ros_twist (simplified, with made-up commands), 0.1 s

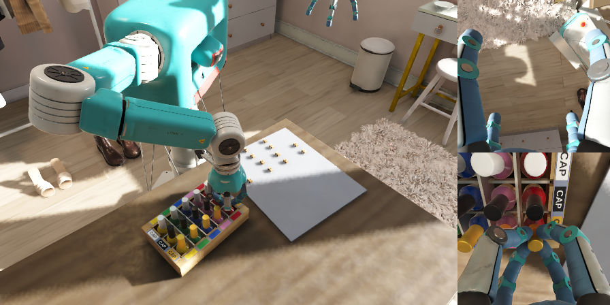R 347 -449 73, -1 3 -100, 94 33 0, 10, tips 0 -11 122, 13 0 123, 0 13 122, -11 0 123. L 476 194 302, 0 0 -100, 0 -100 0, 126, tips 0 73 123, 73 0 123, 0 -73 123, -73 0 123. Base. Camera 518 -907 692, -25 69 -68, 94 33 -1

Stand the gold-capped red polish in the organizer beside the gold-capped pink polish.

right_twist: {linear: {x: 0.000, y: 0.000, z: 0.000}, angular: {x: 0.00, y: 0.00, z: 0.00}}
right_gripper: {position: 0.013}
right_thumb: {thumb_x: 0.000, thumb_y: -0.039, thumb_z: 0.011}
right_index: {index_x: 0.048, index_y: 0.000, index_z: 0.017}
right_middle: {middle_x: 0.000, middle_y: 0.048, middle_z: 0.016}
right_ring: {ring_x: -0.043, ring_y: 0.000, ring_z: 0.017}
left_twist: {linear: {x: 0.000, y: 0.000, z: 0.000}, angular: {x: 0.00, y: 0.00, z: 0.00}}
left_gripper: {position: 0.126}
left_thumb: {thumb_x: 0.000, thumb_y: 0.000, thumb_z: 0.000}
left_index: {index_x: 0.000, index_y: 0.000, index_z: 0.000}
left_middle: {middle_x: 0.000, middle_y: 0.000, middle_z: 0.000}
left_ring: {ring_x: 0.000, ring_y: 0.000, ring_z: 0.000}
cmd_vel: {linear: {x: 0.000, y: 0.000}, angular: {z: 0.00}}
